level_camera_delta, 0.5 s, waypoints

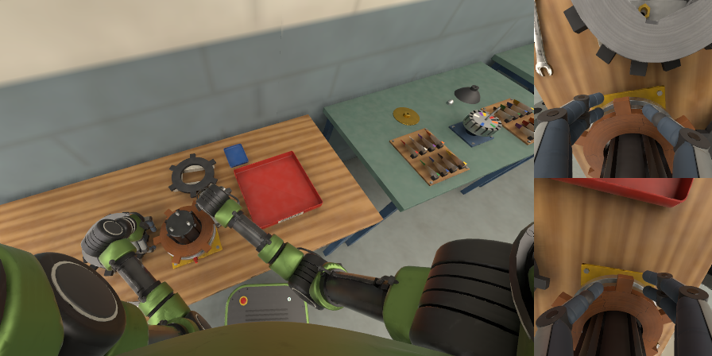R -201 796 315, -1 100 -5, 62 -3 -79, 53, tips 0 -36 146, 12 35 147, -12 35 147. L -425 796 226, 5 100 -3, -10 4 99, 52, tips 0 36 146, 12 -34 147, -12 -34 147. Base. Camera 1718, 0 85 52, 100 0 0

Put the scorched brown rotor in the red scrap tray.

R497524498500500500481t500510500i500490500m500491500 L505524502500501500481t500490500i500509500m500510500 B500500500
